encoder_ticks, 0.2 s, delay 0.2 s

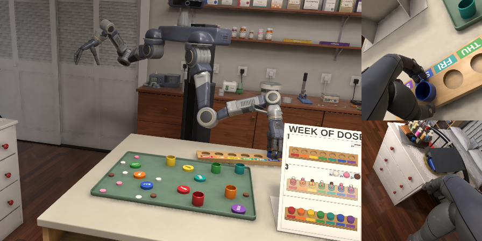R joints 80 78 -53 115 68 -100 36, 420 -369 1101, 0 0 -100, 97 -26 0, 96, tips 15 -12 123, 21 106 124, 4 106 125, -13 107 122, -28 104 102. L joints 87 30 42 87 14 -96 -66, -21 637 838, 0 0 -100, -52 -86 0, 48, tips 15 -15 124, 24 -78 125, 6 -78 125, -10 -41 62, -21 -40 55. Torso joints 576. Base. Camera 1013 1368 1290, -57 -77 -27, -81 58 7
2955,2940,1443,3354,2817,910,2461,96,15,-12,123,21,106,124,4,106,125,-13,107,122,-28,104,102,3043,2394,2529,3036,2213,957,1299,48,15,-15,124,24,-78,125,6,-78,125,-10,-41,62,-21,-40,55,576,0,0,2048

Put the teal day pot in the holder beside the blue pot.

2954,2940,1443,3353,2817,911,2460,96,15,-12,123,21,106,124,4,106,125,-13,107,122,-28,104,102,3000,2402,2519,3094,2190,934,1377,48,16,-14,124,24,-78,125,6,-79,125,-10,-40,65,-21,-39,58,576,0,0,2048
